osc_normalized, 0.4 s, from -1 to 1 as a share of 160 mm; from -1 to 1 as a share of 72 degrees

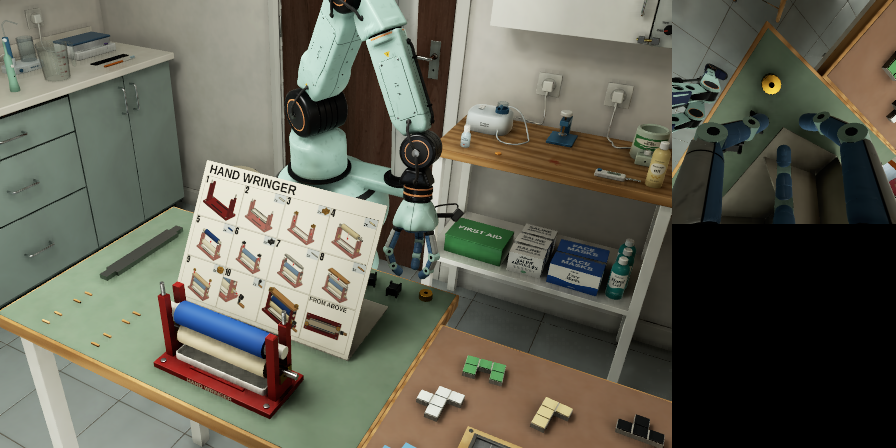R 213 369 84, 20 9 -98, 96 15 21, 40, tips 0 -28 146, 24 14 146, -24 14 147. Base. Camera 1256 749 816, -76 -41 -50, -48 88 1

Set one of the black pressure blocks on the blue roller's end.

[-0.194, -0.221, -0.133, -0.042, 0.040, -0.036, 0.43, 0.000, 0.000, 0.000, 0.000, 0.000, 0.000, 0.000, 0.000, 0.000, 0.000, 0.000, 0.000]
